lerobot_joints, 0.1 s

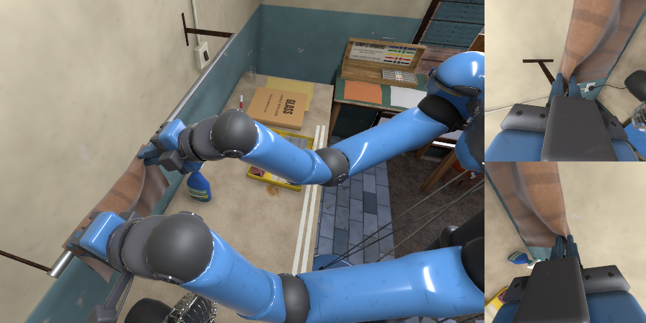R joints -39 76 60 -35 -85 -63, 742 162 1452, 87 -3 -50, 50 -2 87, 9. L joints 17 64 93 16 -98 -97, 749 362 1451, 87 -2 -50, -50 1 -87, 13. Torso joints 742. Base. Camera 454 464 1845, 18 -64 -75, -97 -26 -1
{"right_j1.pos": -39.3, "right_j2.pos": 76.5, "right_j3.pos": 60.2, "right_j4.pos": -34.8, "right_j5.pos": -85.0, "right_j6.pos": -63.1, "right_grip.pos": 10, "left_j1.pos": 17.4, "left_j2.pos": 64.4, "left_j3.pos": 92.9, "left_j4.pos": 16.1, "left_j5.pos": -98.1, "left_j6.pos": -97.1, "left_grip.pos": 13, "t1.pos": 741.9, "forward.pos": 0.0, "left.pos": 0.0, "turn_left.pos": 0.0}

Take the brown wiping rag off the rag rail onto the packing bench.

{"right_j1.pos": -39.0, "right_j2.pos": 76.5, "right_j3.pos": 59.6, "right_j4.pos": -34.5, "right_j5.pos": -84.5, "right_j6.pos": -63.0, "right_grip.pos": 6, "left_j1.pos": 17.5, "left_j2.pos": 64.4, "left_j3.pos": 92.3, "left_j4.pos": 16.6, "left_j5.pos": -97.6, "left_j6.pos": -97.5, "left_grip.pos": 10, "t1.pos": 741.8, "forward.pos": -0.1, "left.pos": 0.0, "turn_left.pos": 0.0}
